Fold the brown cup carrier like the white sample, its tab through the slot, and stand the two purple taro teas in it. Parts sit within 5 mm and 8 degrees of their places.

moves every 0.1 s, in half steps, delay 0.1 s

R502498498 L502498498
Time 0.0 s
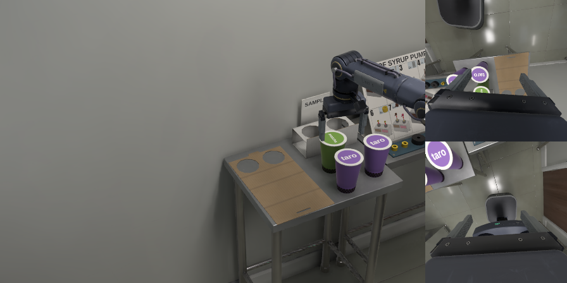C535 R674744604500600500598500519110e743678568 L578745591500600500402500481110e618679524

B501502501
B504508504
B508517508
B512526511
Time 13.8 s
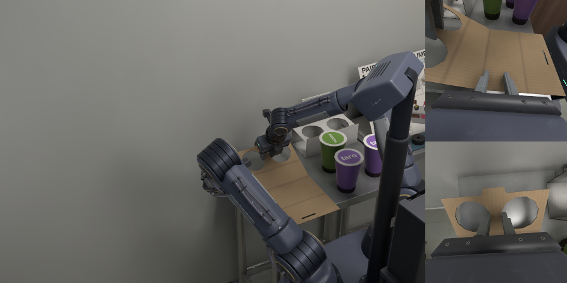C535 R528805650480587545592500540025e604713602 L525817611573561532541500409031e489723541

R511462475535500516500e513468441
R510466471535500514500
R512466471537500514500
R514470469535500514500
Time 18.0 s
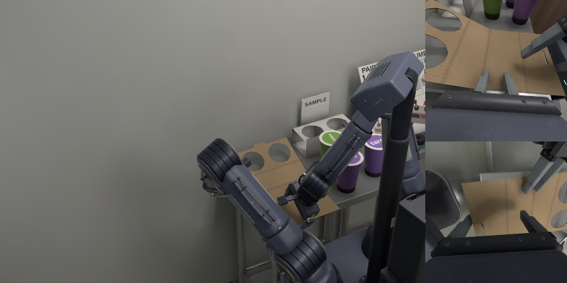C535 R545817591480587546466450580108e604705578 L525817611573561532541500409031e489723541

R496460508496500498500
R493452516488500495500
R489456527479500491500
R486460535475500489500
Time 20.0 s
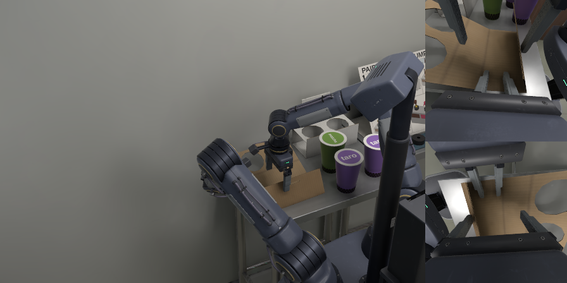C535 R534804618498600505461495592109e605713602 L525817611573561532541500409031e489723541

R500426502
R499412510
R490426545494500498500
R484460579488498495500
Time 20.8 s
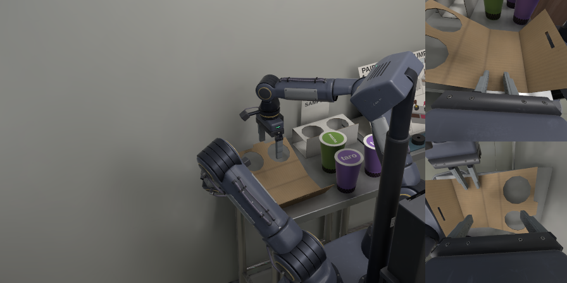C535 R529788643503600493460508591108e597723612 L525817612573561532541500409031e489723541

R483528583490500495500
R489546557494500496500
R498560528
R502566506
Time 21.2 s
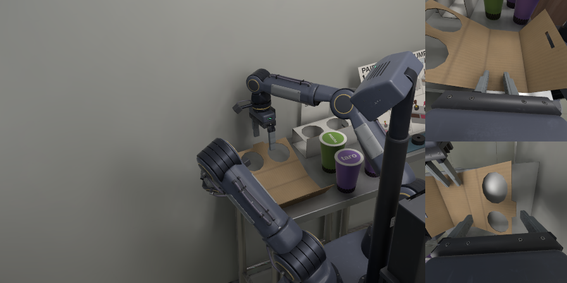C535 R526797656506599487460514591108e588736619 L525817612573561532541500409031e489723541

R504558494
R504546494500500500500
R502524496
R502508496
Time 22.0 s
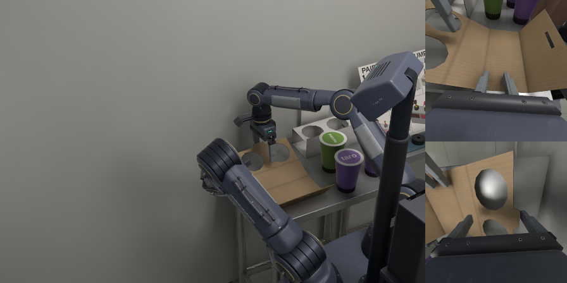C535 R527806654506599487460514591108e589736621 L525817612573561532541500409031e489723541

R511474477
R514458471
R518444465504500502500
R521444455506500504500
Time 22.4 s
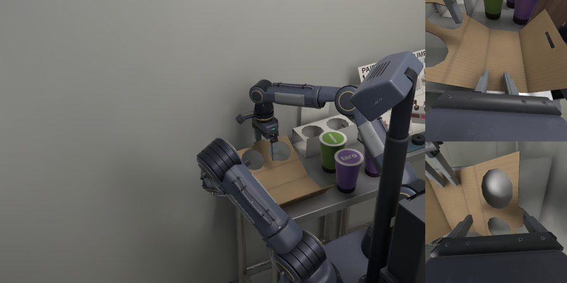C535 R529799649505599489460512591109e593730617 L525817612573561532541500409031e489723541

R525446445506500504500
R527456442506500502500
R529464440506500502500
R528468436506500504500
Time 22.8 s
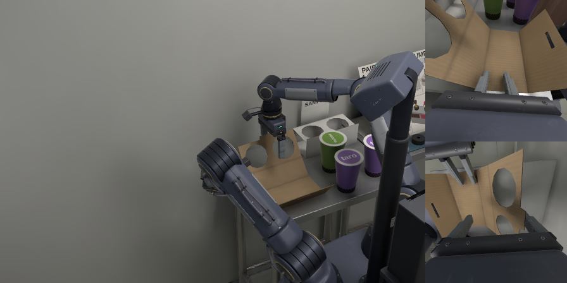C535 R534790638503600494460507591109e603719610 L525817612573561532541500409031e489723541

R530474430504500504500
R530480430504500502500
R530486432504500502500
R530492436506500502500
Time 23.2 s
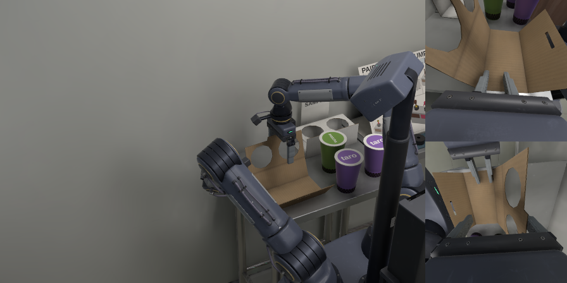C535 R540785624501600498460502591109e612711602 L525817612573561532541500409031e489723541

R529496442504500502500
R525498447504500502500
R525504447504500502500
R525510447504500502500
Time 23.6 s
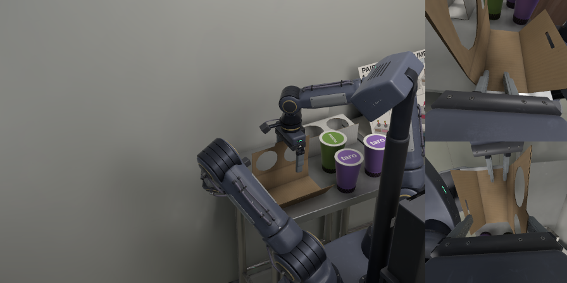C535 R545785613499600502460498592109e619707596 L525817612573561532540500409031e489723541

R523516449504500502500
R521524453506500504500
R520534459506500504500
R518542463506500504500
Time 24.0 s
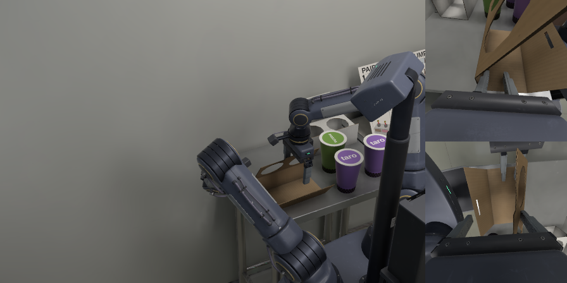C535 R549790604497600506460493591109e624705592 L525817612573561532541500409031e489723541

R513548473506500502500
R511552479506500502500
R505548488504500502500
R504540494502500502500
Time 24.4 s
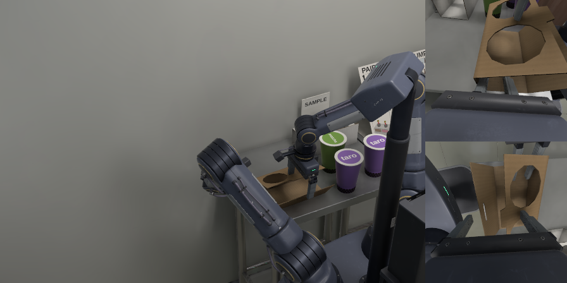C535 R551800599495599511460488591108e623705591 L525817612573561532541500409031e489723541

R502524498
R502510498
R502502498500500500500
hold
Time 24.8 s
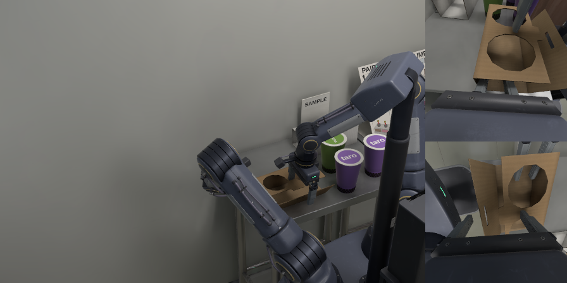C535 R551803599495599511460487591109e621705591 L525817612573561532541500409031e489723541

hold
R500500500500500500500
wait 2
R502498498
R502498500500500500483
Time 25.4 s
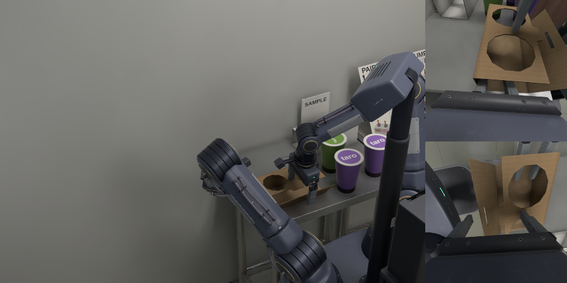C535 R551803599495599512460487591109e621705591 L525817612573561532541500409031e489723541

R498498504498500500500 L500510498
R495496510496500498465 L500512498
R493494514492500496500
R493492514488500495460
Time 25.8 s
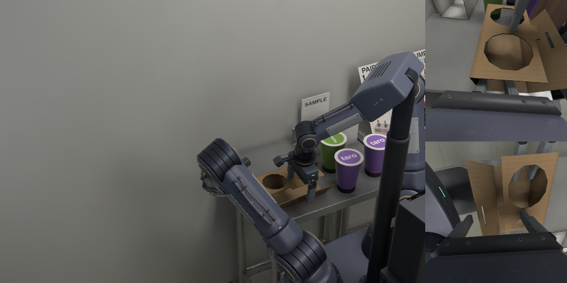C535 R550802601496599509460490591097e621706593 L525817612573561532541500409031e489723541

R495492512484500493461
R495494512481500491463
R497496510482500493500
R496496508486500495483 L500512500
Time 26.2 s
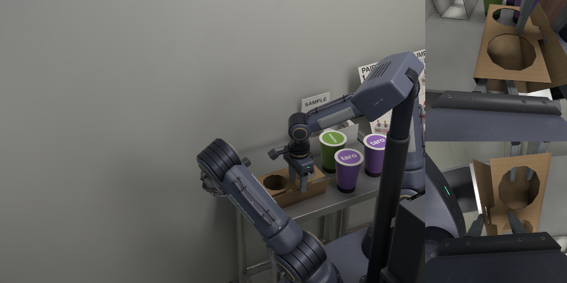C535 R549801604501600497460503592046e618708597 L525817612573560532541500409031e489723541

R498496504490500497500
R500498502494500496493
R502500500496500498500
R502500500496500498495
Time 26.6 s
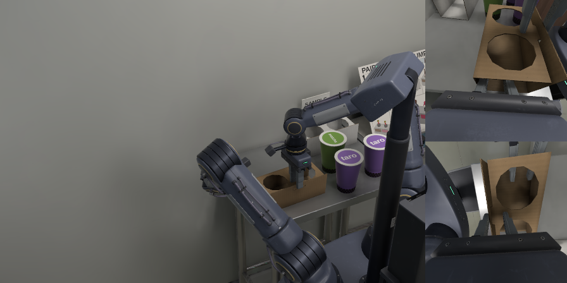C535 R548801604503600492460509591031e617709599 L525817612573560532541500409031e489723541

R502500500496500498500
R502500500496500498495
R502500500496500498500
R500500500496500498496
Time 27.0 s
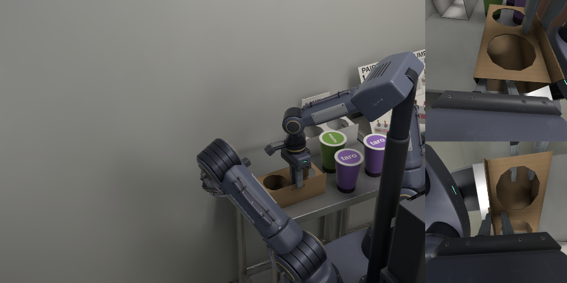C535 R548800604505599489460512591021e616709600 L525817612573560532541500409031e489723541

R500500500496500496500
R500500500494500496500
hold
hold
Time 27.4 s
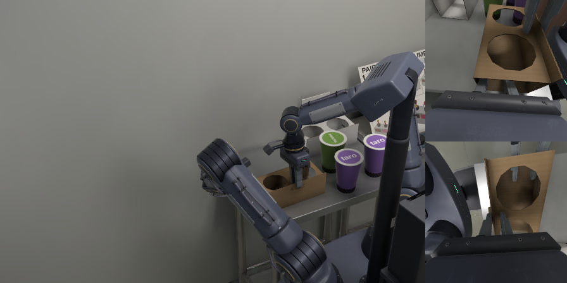C535 R548800604507599485460517590018e615710601 L525817612573560532541500409031e489723541

hold
R502484498500500502505 L498502496
R502464498500500502507 L496494492
R502436498 L485480487
R504420498500502500509 L475466483
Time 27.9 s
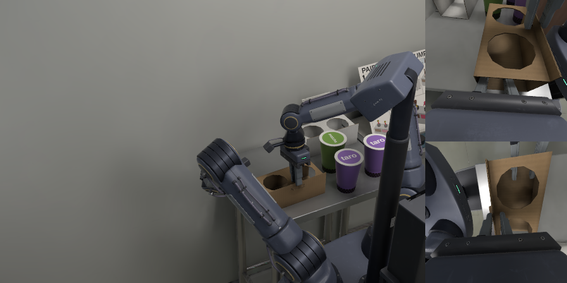C535 R548796604506599485460516590025e617709599 L524816611572561532541500409031e490722540

R514418501502504500500 L459452476
R526432507502508500517 L446440471
R543456514506518500500 L444426469
R559478519508530500521 L448418471
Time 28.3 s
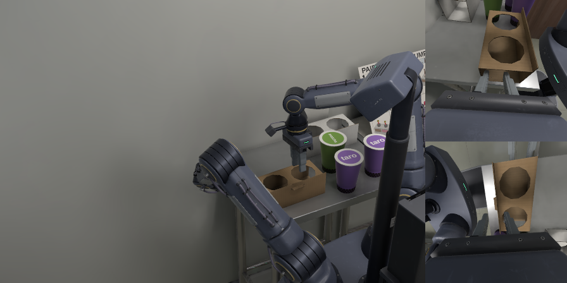C535 R552781605505599486464515592045e625706595 L515806606572562532541500409031e492717531

R571494522508536500500 L457412476
R577498524508538502522 L459408480
R579500524510536501500 L463414482
R579500524510536501521 L467422484
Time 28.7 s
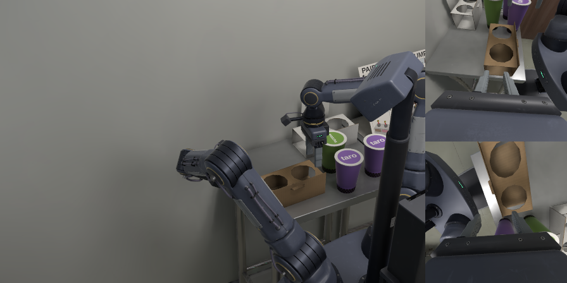C535 R566779610502600491488509599081e639705587 L505788602572562532541500409031e497712522

R579500524510536499500 L475442487
R577502524510536499515 L483462491
R575506524508532500500 L494480494
R569512520506526500500 L500492498
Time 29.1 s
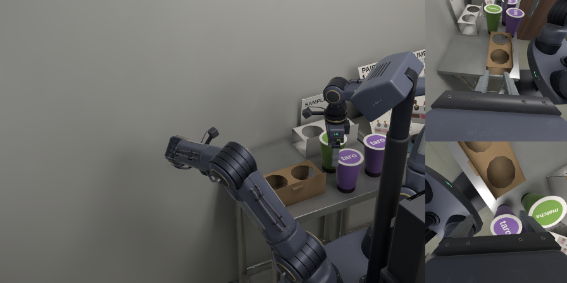C535 R582780615500600498513502599110e650705578 L500777599572562532541500409031e498711520

R557518515504516500500 L502498500
R541518510
R520512505
R508504502
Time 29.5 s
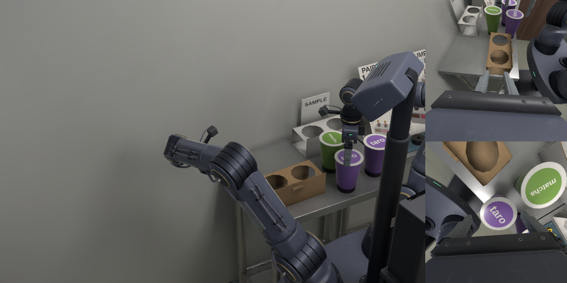C535 R592783618500600500523500597110e654705574 L500777599572562532541500409031e498711520

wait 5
R500500498 L502498498
hold
hold
L502498498
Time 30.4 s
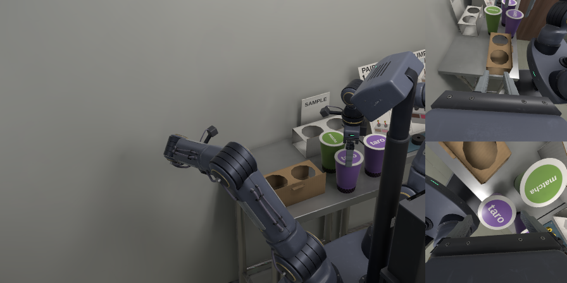C535 R592784618500600500522500597110e654705574 L501777599572562532541500409031e498711520

hold
R502500500
R502504500
R504508502500500500496
R504510502
R502508500
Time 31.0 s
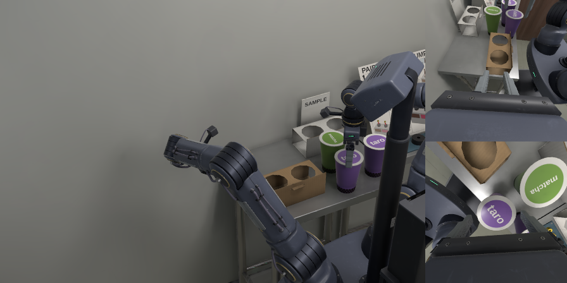C535 R593785619500600500523500597110e654705575 L501777599572562532541500409031e498711520

R500508498
R502510498
R502510498
R502510498
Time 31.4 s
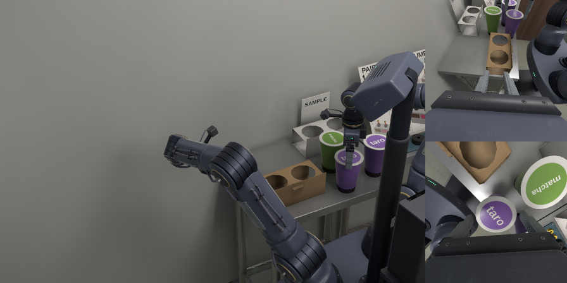C535 R593787618500600500522500597106e653705575 L501777599572562532541500409031e498711520

R500508500
R502510500500500500497
R502510498
R502508498
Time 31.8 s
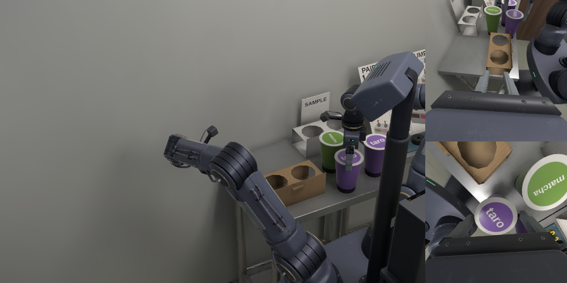C535 R593789618500600500522500597103e653705576 L501777599572562532541500409031e498711520

hold
hold
R502500498500500502496
hold
